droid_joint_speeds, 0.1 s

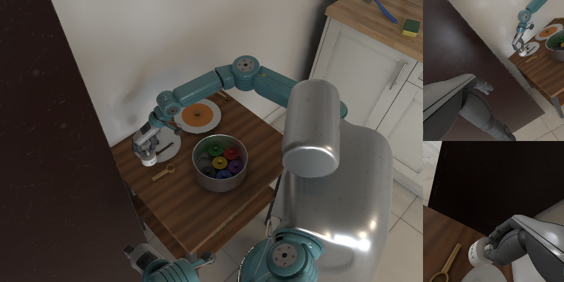R joints 105 23 -103 71 94 -41 3, 662 -60 115, 2 2 -100, 70 71 3, 6, tips 15 35 124, 24 56 126, 7 56 125. L joints 73 96 -20 126 107 -84 17, 386 360 338, 0 0 -100, -94 34 0, 96, tips 15 12 123, 21 -106 124, 4 -106 125. Torso joints 204. Base. Camera 184 527 1116, 22 -57 -79, -93 -36 0

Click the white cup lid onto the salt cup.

[-0.01, 0.51, 0.24, 0.62, 0.31, -0.24, -0.77, 1.00, 0.000, 0.000, 0.000, 0.000, 0.000, 0.000, 0.000, 0.000, 0.000, 0.00, 0.01, -0.01, 0.00, 0.01, 0.01, 0.00, 0.00, 0.000, 0.000, 0.000, 0.000, 0.000, 0.000, 0.000, 0.000, 0.000, 0.000, 0.000, 0.000, 0.00]
